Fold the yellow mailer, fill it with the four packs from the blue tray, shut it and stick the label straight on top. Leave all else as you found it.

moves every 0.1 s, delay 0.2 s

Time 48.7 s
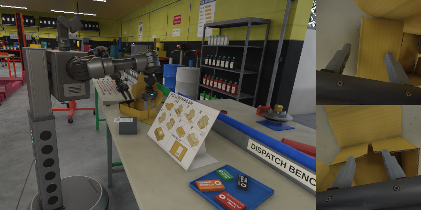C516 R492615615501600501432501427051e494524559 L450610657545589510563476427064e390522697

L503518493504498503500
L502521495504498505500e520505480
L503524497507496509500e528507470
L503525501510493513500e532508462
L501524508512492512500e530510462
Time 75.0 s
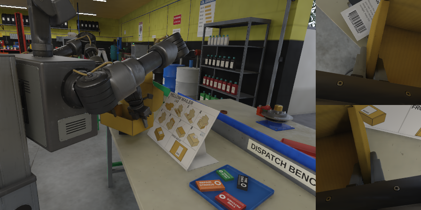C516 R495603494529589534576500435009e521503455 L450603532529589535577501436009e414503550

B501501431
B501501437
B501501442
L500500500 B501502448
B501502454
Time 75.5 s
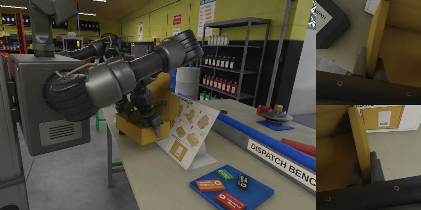C516 R510603467537589526558500418009e525503424 L476603515537589527558501419009e444503542

R498500502 L500500500 B501502461
B501502468
B501502477
B501502485
R498499502 L499499500 B501502492
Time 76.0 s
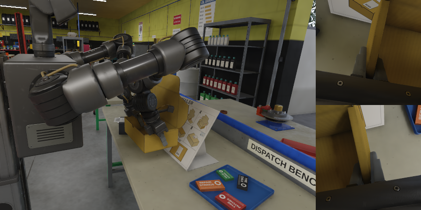C516 R515603450540589520545500411009e524503407 L488603503540589521546501411009e459503534

hold
R499499502 L500500500
hold
hold
hold
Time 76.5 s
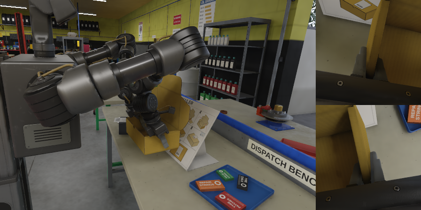C516 R516603448541589519543500410009e524503405 L490603501541589520544501410009e461503534

R497507499 L498507497 B500500500
R494516497 L496516496
R491527495 L493527493499500500500
R490535493 L492535492
R488539493501498500500 L490539491
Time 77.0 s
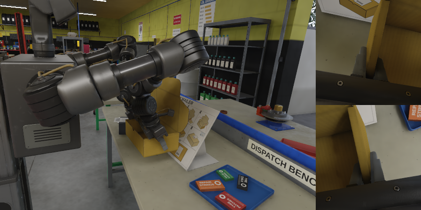C516 R514608447541589519543500410009e525508408 L488608500541589520544500410009e464508532

R488539492 L490539491
R490534493 L492534492
R492527495 L494527493
R495519498 L497519497
R496514500e499512505 L499514498
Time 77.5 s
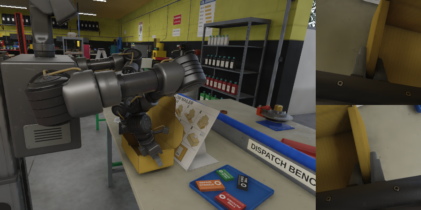C516 R510625444541589520543500410009e526524414 L484625497541589520544500410009e470524527

R498509501 L500510499
R498506501 L500507499e501505499
R498503501 Le500501500
hold
R499503501
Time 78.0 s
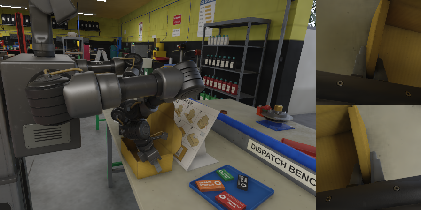C516 R509629444540589519543500410009e526528415 L484629496540589520544500410009e471528527

hold
hold
R499502501501498498540 L501502499500500499531
R499502501501498498540
R499502501501498498540
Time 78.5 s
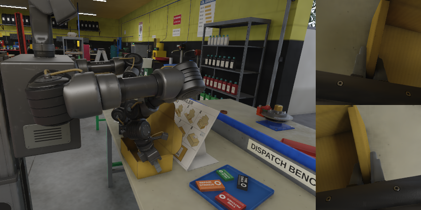C516 R509629444540590519544500410013e526528414 L483629496540590520544500410009e471528527

R500503500501499499540
hold
hold
hold
hold
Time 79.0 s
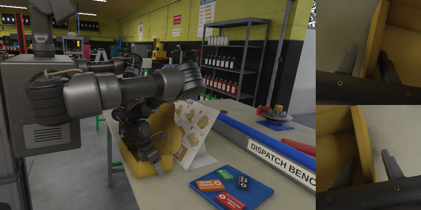C516 R509629444539590520545501411057e527528413 L484629496540590519543499410040e470528528

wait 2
R501502499501501498500
hold
R499494498 L499495500
R496481497500501499500 L497482499500500500500
R493466495500500500500 L493466498
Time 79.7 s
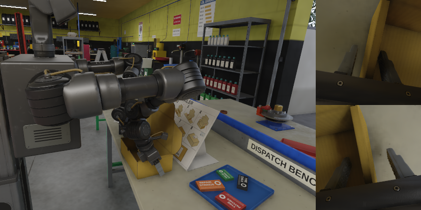C516 R509629444539590520545501411067e526527414 L483629496540590518543499410040e470527528

R491455493499500502500 L489455497499500502500
R494455485498500503500 L485453502498500503500
R502463475497500504500 L483456511495501504500e468454530
R513477463497500505500e513470444 L479464526492502504500e449465557
R522490453497500506500e511466432 L475472539489502505500e426477580
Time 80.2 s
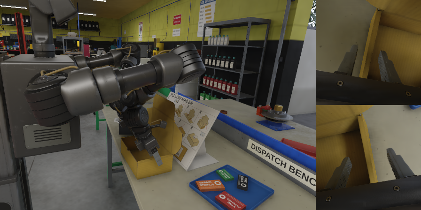C516 R506612439537591519544501410067e525509408 L479611496537591517543499410040e464508532

R527498449497501507500e511476421 L471479548487503505500e404492590
R530501452497501506500e515503408 L470481551486503505500e390504584
R534503458497502506500e516527403 L472483548487503504500e392512567
R541507470497505505500e512538419 L480487535490502503500
R548509485498507504500e506533447 L488492520494502502500
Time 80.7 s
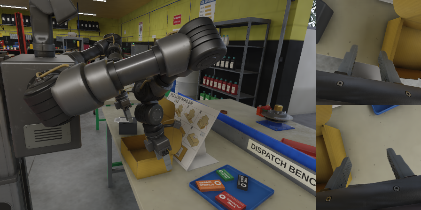C516 R517608418528595514544501410067e531505368 L467599516530595498540485410040e421504570

R554512503499510502500e504523482 L495497509
R558514516499512501500 L499500504
R559515526500513500500
R556513529500512499500
R548511525500510499500
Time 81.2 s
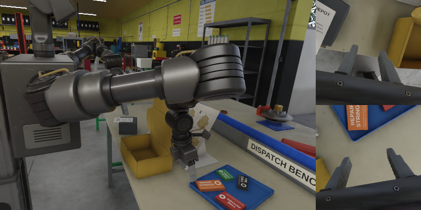C516 R541613415524597508530501405067e533516358 L463596524528596490538479410040e409507576

R535508519500508499500
R518504510
R506501505
hold
hold
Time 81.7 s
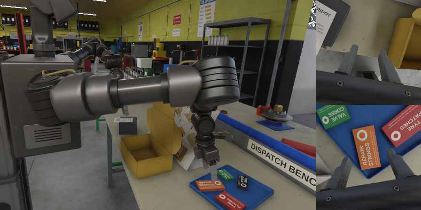C516 R559617423525597505517500401067e535521367 L463596524527596490539479410040e409507576

hold
hold
L500500501
R501500500 L500500501
L500500501
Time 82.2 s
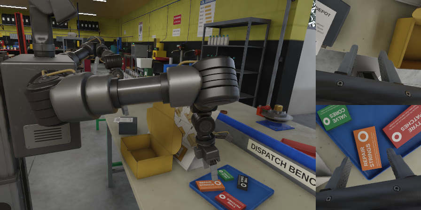C516 R559617423525597505517500401067e535521367 L463596524527596490539479410040e409507576

hold
hold
R502506501500501500495e500500504
R503513502
R505521503
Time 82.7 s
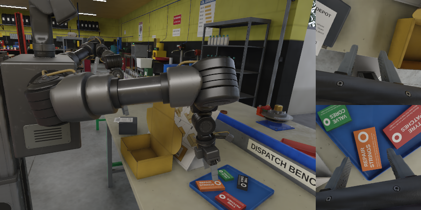C516 R559618423525597505517501401067e535521368 L463596524527596490539479410040e409507576

R506525503
R505525502
R502522501 L500500500
R500516500
R499511500
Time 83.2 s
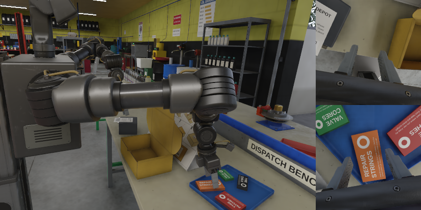C516 R561629425525597504516500401062e536528371 L463596524527596490539479410040e409507576

R500506500
hold
R500500500500501500500
hold
hold
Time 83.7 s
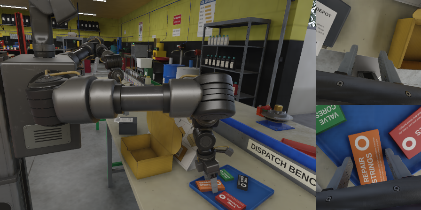C516 R561632425525597504516500401062e536530372 L463596524527596490539479410040e409507576

hold
R500500500500500500497
hold
hold
R500500500500500500497
hold
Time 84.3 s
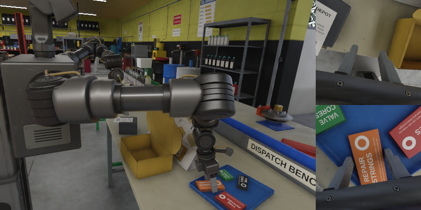C516 R561632425525597504515500401059e536530372 L463596524527596490539479410040e409507576

R500500500500500500497
hold
R500500500500500500497
hold
R500500499500500500497
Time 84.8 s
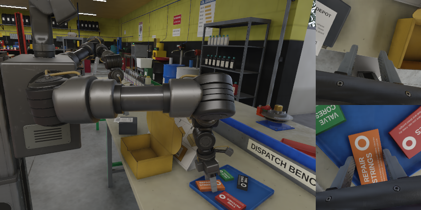C516 R561632425525597504515500401051e536530372 L463596524527596490539479410040e409507576

hold
hold
R499495500
R500486500
R500472501500499500500
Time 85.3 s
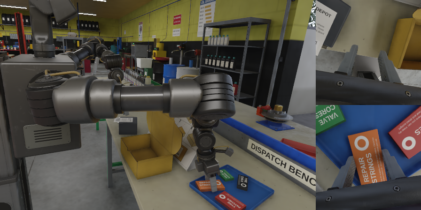C516 R561632424525597504515500401050e536530371 L463596524527596490539479410040e409507576

R500459501
R496451499500497500500e495466489
R490447495500494500500e493463483
R479454488500492500500e492467477
R468469482500491500500e492476473
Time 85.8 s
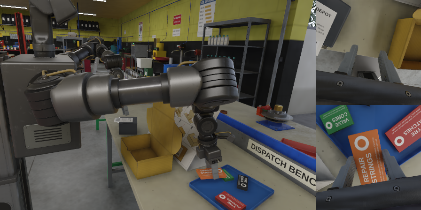C516 R560613424525597506519501402050e534517367 L463596525527596490539479410040e409507576

R457484478500491500500e493485472
R450493475500491500500e494491473
R446497476500491501500e495494479
R445499481500492501500e496494491
R445501491500493501500
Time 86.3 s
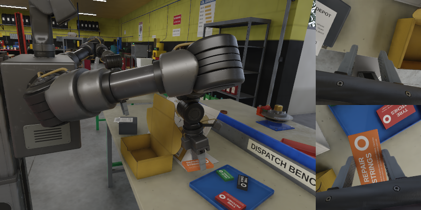C516 R540604415525596510534501406050e530509354 L463596524527596490539479410040e409507576

R449501503500494500500
R454500518500495500500
R458501531499496501500
R462501544e494488577
R465500554e487488583
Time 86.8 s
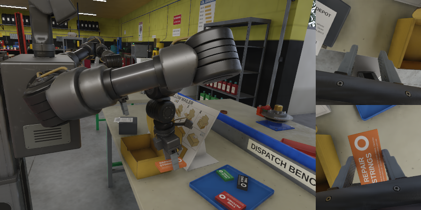C516 R517604418524596512543501410050e531506369 L463596524527596490539480410040e409507576

R468499559e480490581
R468499562
R468500563
R468500563
R469500563
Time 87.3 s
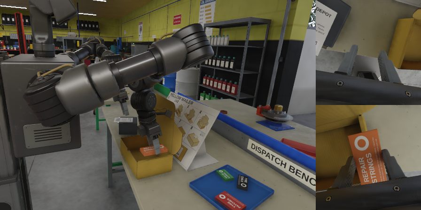C516 R502604446523597511543500410050e523502406 L463596525527596490539480410040e409507576

R470500562e466503553
R472504557
R476510548
R482521534
R491533518
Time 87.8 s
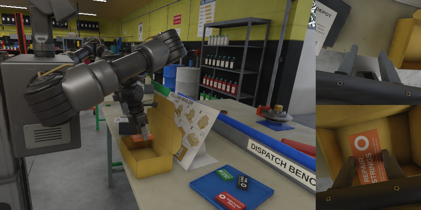C516 R488606475523597511543500410050e508505432 L463596525528596490539479410040e409507576

R498542507
R501546501
R501542499
R500535499e504536504
R500524500e504529501
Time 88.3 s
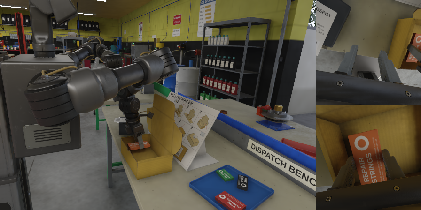C516 R486624480523597511543500410050e507521440 L463596524527596490539480410040e409507576

R500516499e503520500
R500509499e501509500
Re501505500
hold
hold
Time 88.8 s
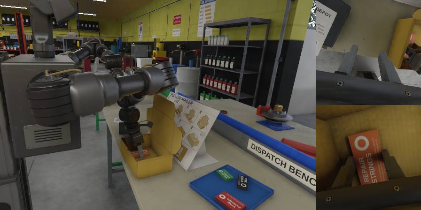C516 R486632480523597512543500410050e508530440 L463596524527596490539479410040e409507576

hold
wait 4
R500500500500500500523
hold
hold
hold
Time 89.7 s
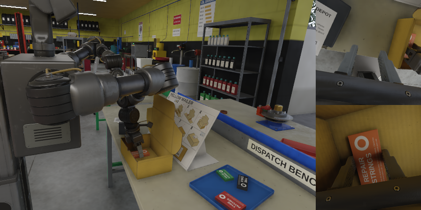C516 R486632480523597512543501410052e508530440 L463596524527596490539479410040e409507576

R500499500
R500491500
R500479500
R500465500
R500454499
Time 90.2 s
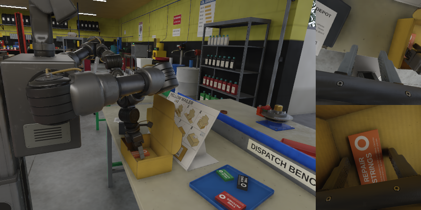C516 R486630480523597512543501410073e508528440 L463596525527596490539479410040e409507576

R502451496
R506454490
R513468475500500500500e513470475
R521482459e517468467
R527493445e523475459
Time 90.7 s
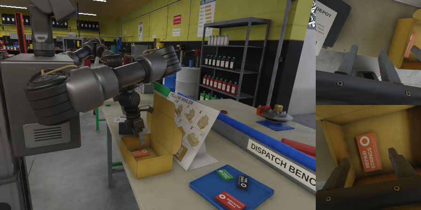C516 R487609478523597512543501410073e511511432 L463596525528596490539479410040e409507576

R530497439e529484451
R531500437e532495445
R531501437
R531500437
R530500437
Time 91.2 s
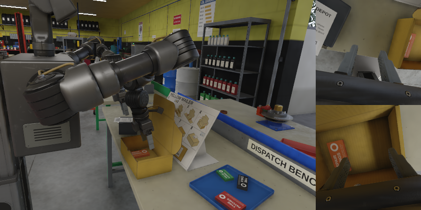C516 R500606451523597512543501410073e523504408 L463596524528596490539479410040e409507576

R531500437500501500500
R532501440500503500500e515507419
R536502446500507501500e510513415
R540504453500512502500
R541506463500518504500
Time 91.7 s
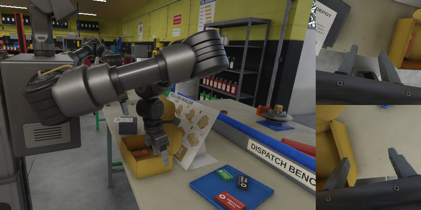C516 R514607421523597512541502409073e532508370 L463596524528596490539479410040e409507576

R542506473500522504500
R542507482500525505500
R543508489501528505500
R545509494501532506500
R548509497502535507500e502506504
